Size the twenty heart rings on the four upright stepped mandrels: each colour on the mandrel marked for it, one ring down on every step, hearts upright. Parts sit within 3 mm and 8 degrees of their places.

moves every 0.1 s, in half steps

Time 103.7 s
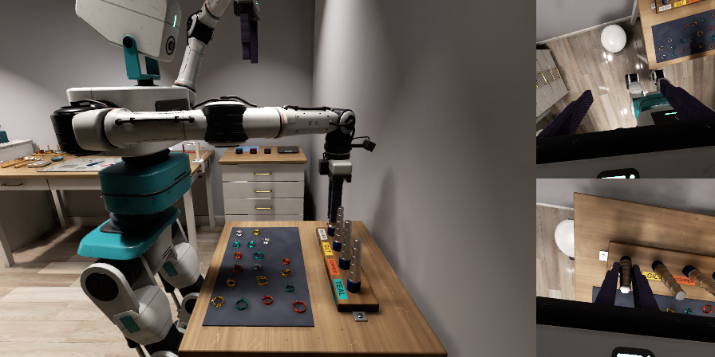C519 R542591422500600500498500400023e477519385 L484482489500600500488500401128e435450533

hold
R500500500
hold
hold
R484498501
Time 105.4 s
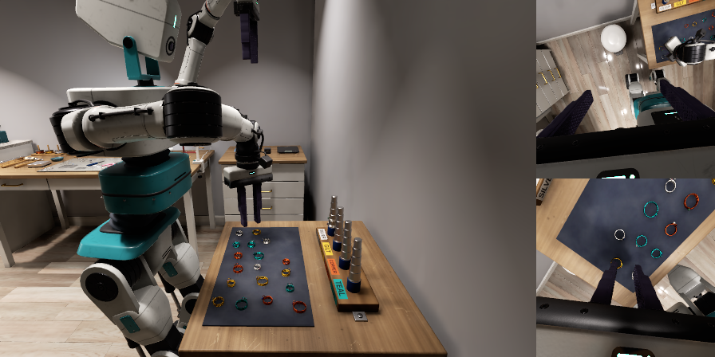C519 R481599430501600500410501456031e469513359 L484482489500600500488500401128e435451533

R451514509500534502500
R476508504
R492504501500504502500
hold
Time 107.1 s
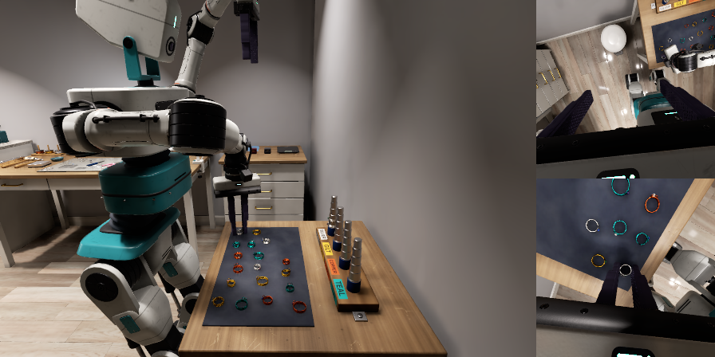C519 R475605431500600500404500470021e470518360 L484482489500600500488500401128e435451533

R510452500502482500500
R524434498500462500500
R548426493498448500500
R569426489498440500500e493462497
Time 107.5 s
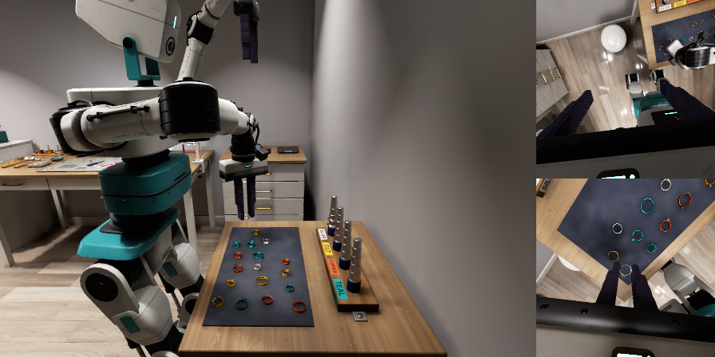C519 R482591430500600500418500443021e469511358 L484482489500600500488500401128e435451533

R583434489500438500500
R590442490500438500500
R594452489500436498500
R599458486500434498500
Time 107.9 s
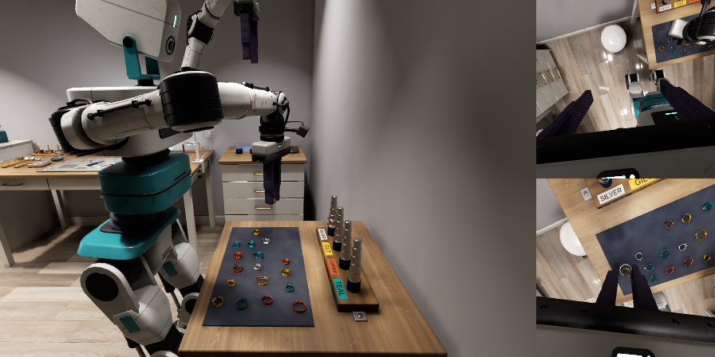C519 R503578428499600500454500411021e469507360 L484482489500600500488500401128e435450533

R601464486500436498500
R603470487500436498500e516496542
R605478485499436496500e517496550
R607482487499436496500
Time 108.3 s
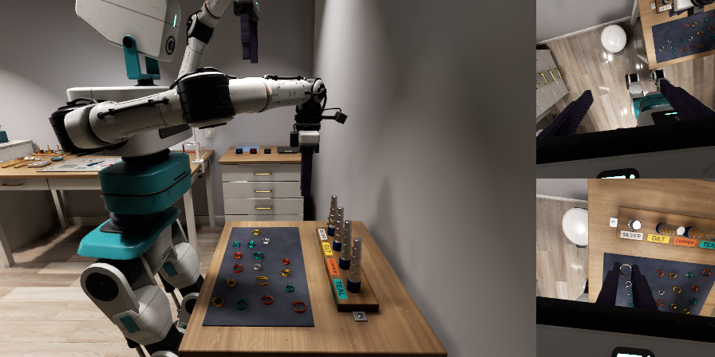C519 R522572425499600501495501400021e473507369 L484482489500600500488500401128e435450533

R597490486499442496500
R583498489499452496500
R559502491497466496500
R538502495497478496500
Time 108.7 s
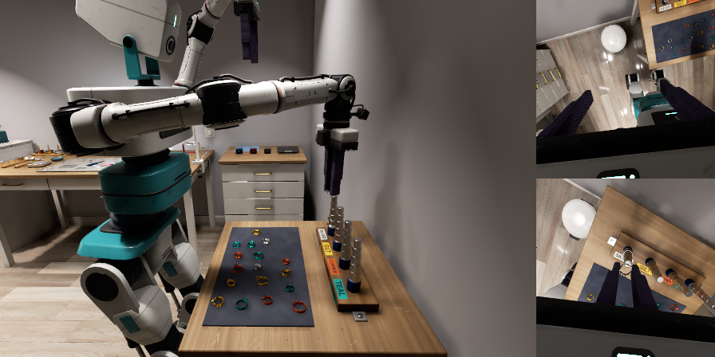C519 R541571422499600500533501406021e476510384 L484482489500600500488500401128e435450533

R518502497
R506502499500496498500
hold
hold
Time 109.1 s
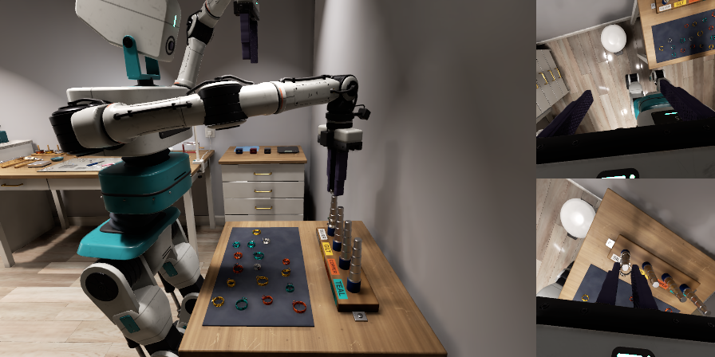C519 R542571422500600500536500407021e477510386 L484482489500600500488500401128e435450533

R500516500
R500532500
R500544500
R500550500
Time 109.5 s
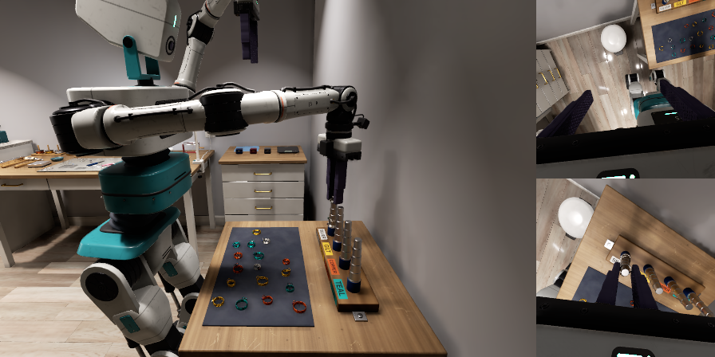C519 R542577422500600500536500407021e477514385 L484482489500600500488500401128e435450533

R500546500
R500536500
R500524500
R500518500500500500510e500502500
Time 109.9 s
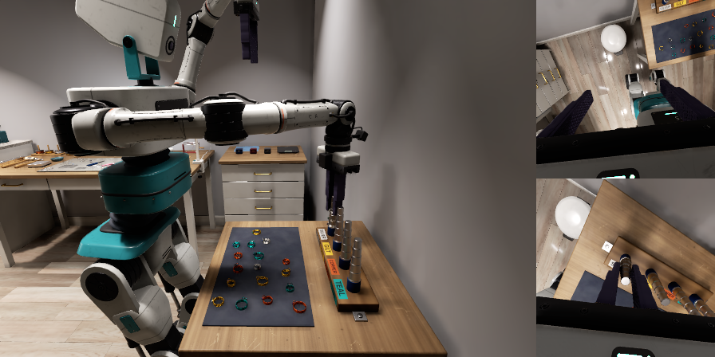C519 R542586422500600500536500407021e477518384 L484482489500600500488500401128e435450533

hold
hold
R500500500
hold
hold
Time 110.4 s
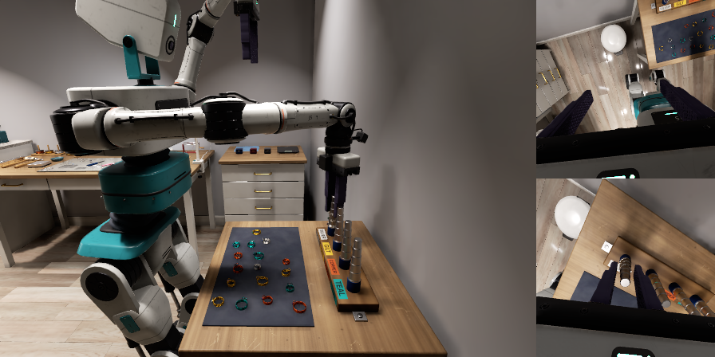C519 R542587422500600500536500407031e477518385 L484482489500600500488500401128e435450533

R487500496
R472498491
R448496483
R425500479500504500500
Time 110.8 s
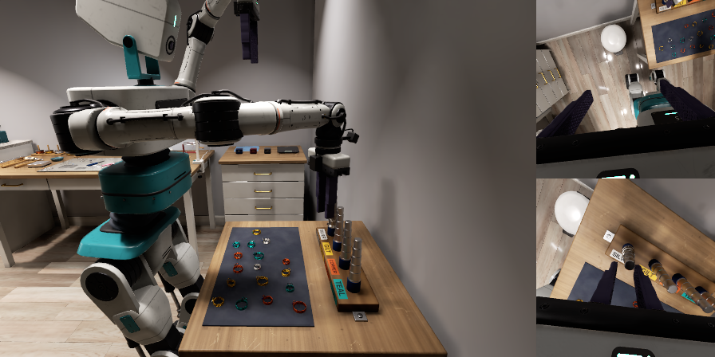C519 R534586419501600500536499407031e476517375 L484482489500600499488499401128e435450533

R408512484500520502500e472492414
R397524494500536502500e473496428
R395534503500544502500e475504441
R397540506501544504500e480508457
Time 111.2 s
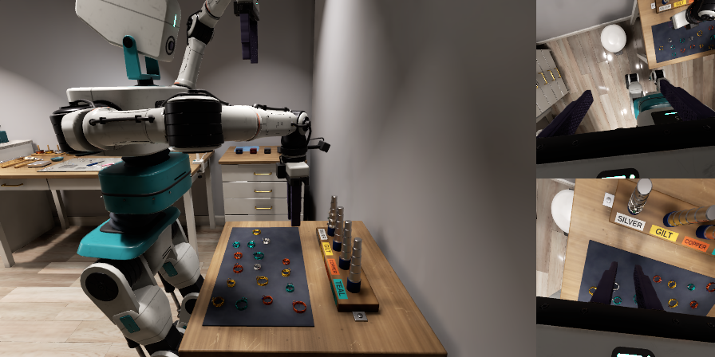C519 R512592419501600500510499400031e470516358 L484482489500600499488499401128e435450533

R406542507501540504500
R418542507500536502500
R444532504500526502500
R466520502500516502500
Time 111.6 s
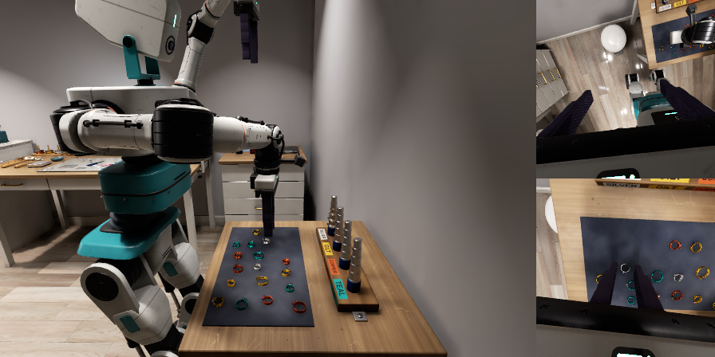C519 R497599420501600500488500401031e467519353 L484482489500600499488499401128e435450533

R484510501500508502500
hold
hold
R500516500
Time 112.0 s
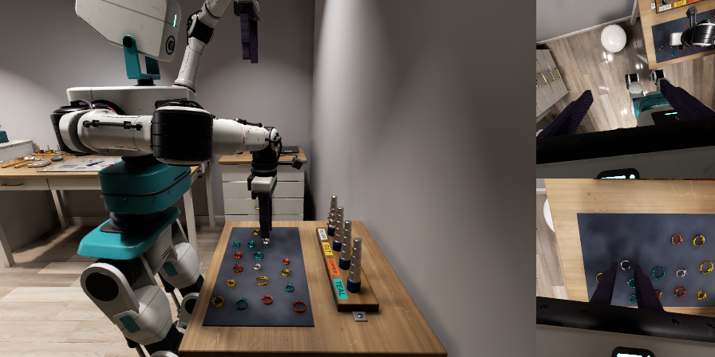C519 R495600420500600500484500401031e466519352 L484482489500600500488500401128e435450533

R500532500
R502532500
R502524500500500500468
R500512500
